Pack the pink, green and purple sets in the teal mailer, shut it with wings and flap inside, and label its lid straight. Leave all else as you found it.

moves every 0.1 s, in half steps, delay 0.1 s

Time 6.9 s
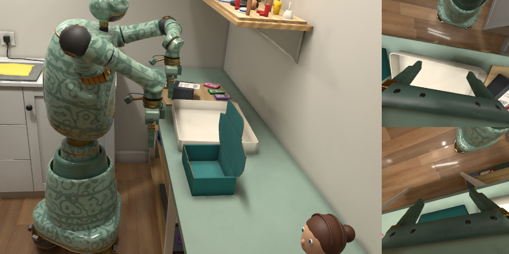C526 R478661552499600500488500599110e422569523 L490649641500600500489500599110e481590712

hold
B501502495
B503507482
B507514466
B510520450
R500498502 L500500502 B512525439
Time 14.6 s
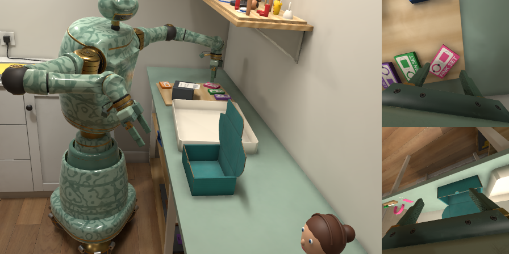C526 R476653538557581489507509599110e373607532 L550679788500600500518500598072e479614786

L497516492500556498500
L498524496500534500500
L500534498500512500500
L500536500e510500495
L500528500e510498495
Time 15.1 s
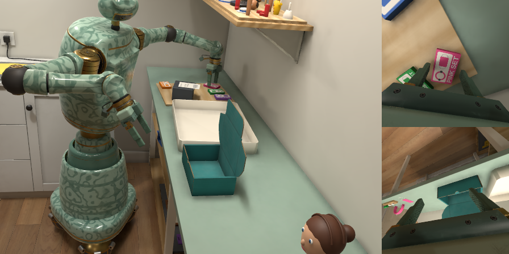C526 R476653538557581489507509599110e373607532 L549687787500600500554500584072e479616786

L498514500e502504500
Le500506502
hold
L500498500
hold
hold
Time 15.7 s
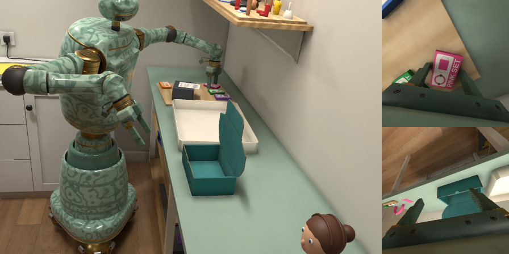C526 R476653538557581489507509599110e373607532 L549690787500600500553500585072e479616786

L500500500500500500480
hold
hold
hold
L498480500
L498444500
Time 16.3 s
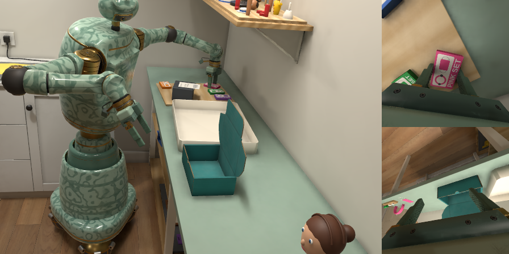C526 R476653538557581489507509599110e373607532 L549690787500600500553500585055e479616785

L498412500
L500394500
L500394500
L498402500
L498430500
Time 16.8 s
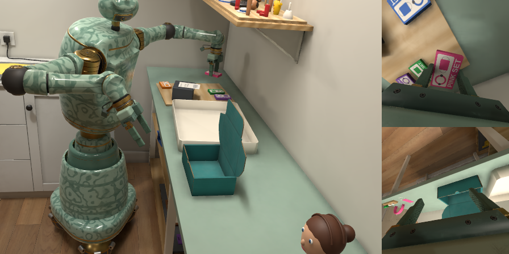C526 R476653538557581489507509599110e373607532 L549668787501600500553500585055e477612787

L498466500
L500492500
hold
hold
B500498500
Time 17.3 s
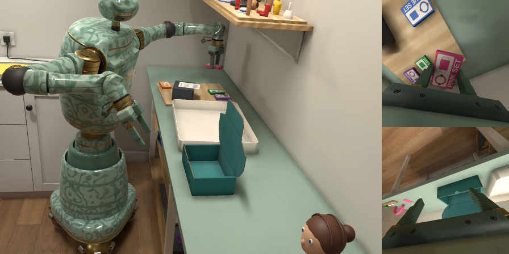C526 R476653538557581489507509599110e373607532 L549659787500600500553500585055e477610787

B500493499
B501485497
B501476495
B502468494
B502461493
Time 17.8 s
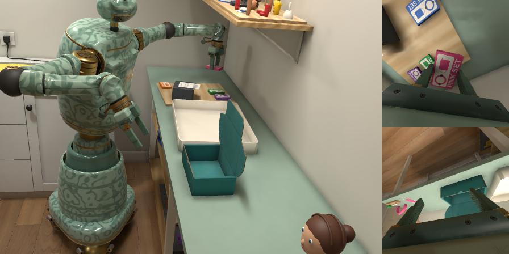C526 R474653532557581488508509599110e371607526 L549659780500600500554500584055e477610781

B502455492
B502450491
B502445489
B502441489
B503437488
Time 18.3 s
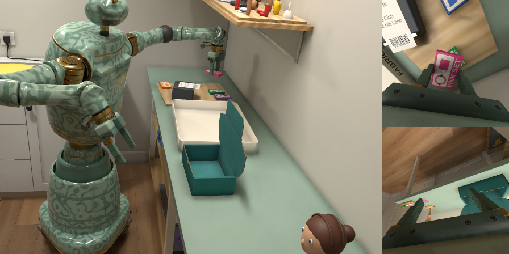C526 R464653506557581486511509599110e361607503 L547659751500600500557500582055e475610754

B503435488
B503434488
B503434488
B503436488
B502438488
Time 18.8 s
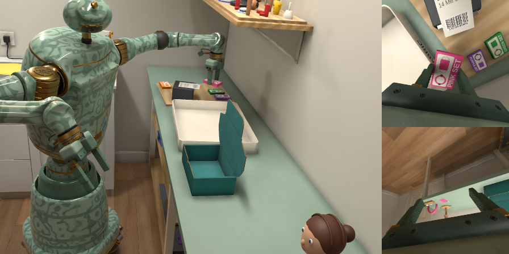C526 R449653469556581484515509598110e346607472 L543659710500600500560500580055e471610717

B502441489
B502445490
B502450491
B502456491
B502463493
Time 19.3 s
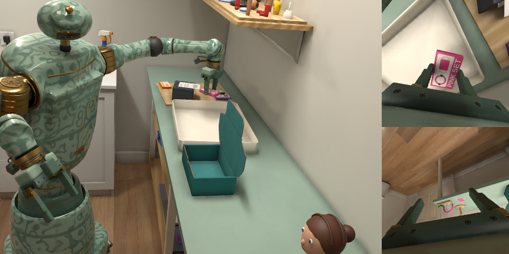C526 R434653437556581482519509598110e331607444 L538659675500600500563500577055e466610684

B502470494
B501478496
B501485497
hold
hold
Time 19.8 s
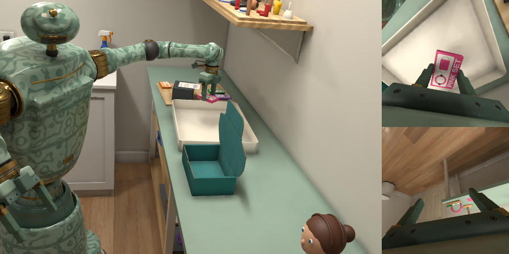C526 R427653422555581481521509597110e324607431 L535659657500600500565500576055e463610668

hold
hold
hold
hold
hold
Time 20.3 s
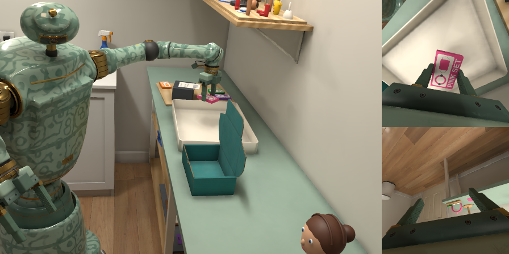C526 R427653422555581481521509597110e323607431 L535659657500600500565500576055e463610668

L490504467500486500500
L482508431500474500500
L476512411500466500500
L474512403498462500500
L472514402498460502500
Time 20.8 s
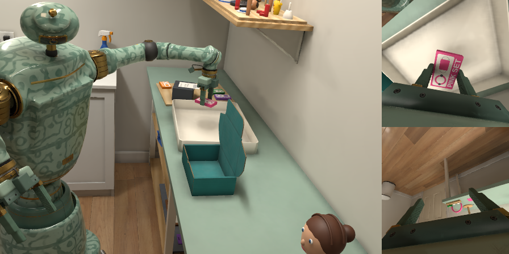C526 R427653422555581481521509597110e323607431 L532661645501600500552499585055e463610668

L474514399498460502500
L475512397500462502500
L477510395500462500500
L483510395498462500500e540488463
L487508393498466500500
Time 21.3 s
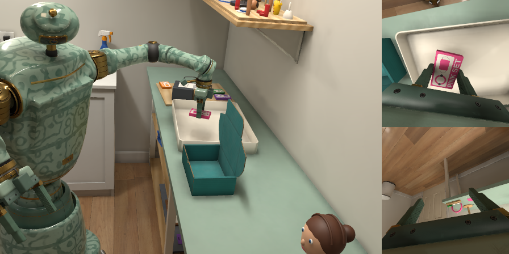C526 R427653422555581481521509597110e324607431 L525664619501600501518499598055e468610664

L493504390498474500500
L497502388498484502500
L505500387498490502500
L509498385500490500500
L513496385500490498500
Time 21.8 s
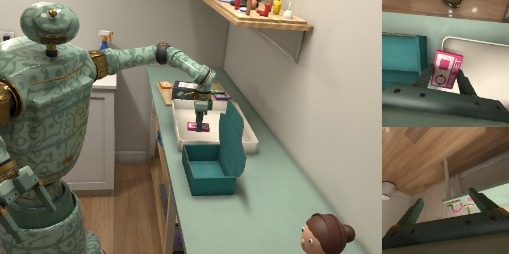C526 R427653422555581481521509597110e323607431 L524666589500600500497500600055e481607648

L513496387498492500500
L513496387498492500500
L513496391498490500500
L512496405498492498500
L509496429498494498500
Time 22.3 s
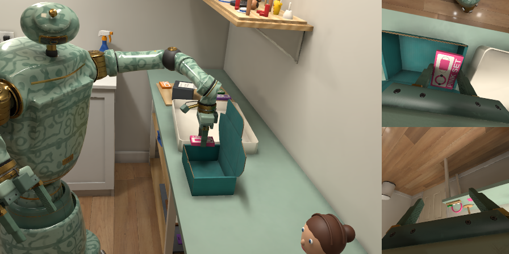C526 R427653422555581481521509597110e323607431 L527665559499600500488499599055e492605622

L506498462
L501498488
hold
hold
hold
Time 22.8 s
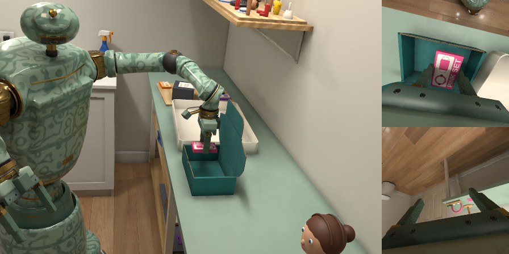C526 R427653422555581481521509597110e323607431 L528665549500600500485500599055e493604613

hold
L516526505500498500500
L531554508500496500500
L527578508
L514586503
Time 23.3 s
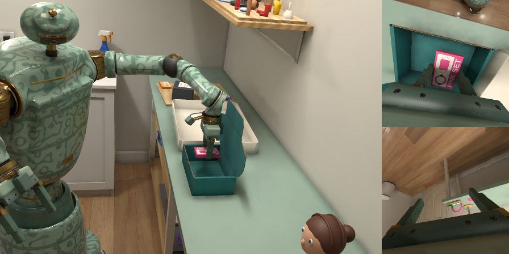C526 R427653422555581481521509597110e323607431 L532673550500600500484500599055e493608611

L504580502
L500568502
L500548500
L500532500
L498514500e500500496
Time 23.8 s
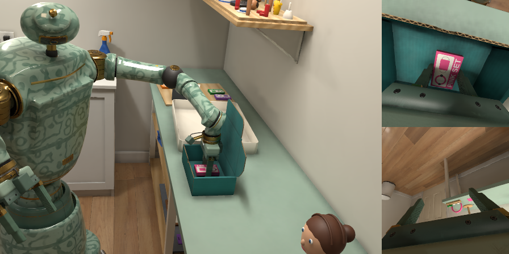C526 R427653422555581481521509597110e323607431 L533691551500600500484500599055e494619609

L498504500
hold
hold
L500500500500498500517
hold
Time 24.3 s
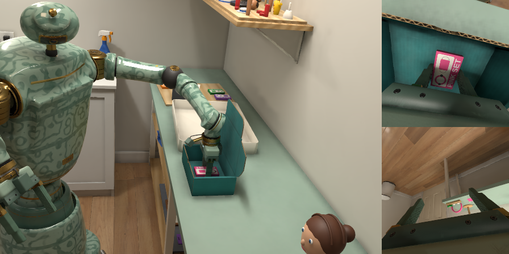C526 R427653422555581481521509597110e323607431 L533692550500600500484500599055e493619609

L498498500500500500500
hold
L500492502
L500464502
L498430500
L498406502
